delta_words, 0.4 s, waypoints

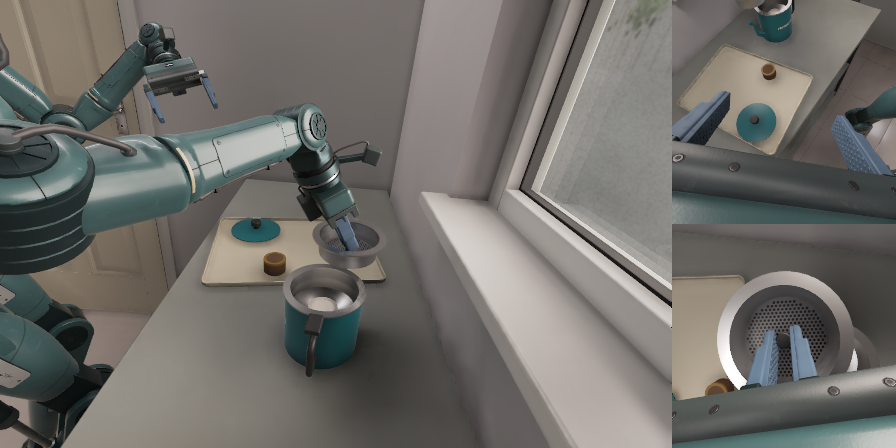R 47 286 496, 43 89 15, 35 -1 -94, 14. L -326 152 801, 50 64 -58, -85 27 -44, 110. Base. Camera 1200, 4 46 89, 100 -9 0

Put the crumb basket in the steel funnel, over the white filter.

R left 32 down 13 near 55 cw 3 close 14 L right 0 tipaway 0 B500500500
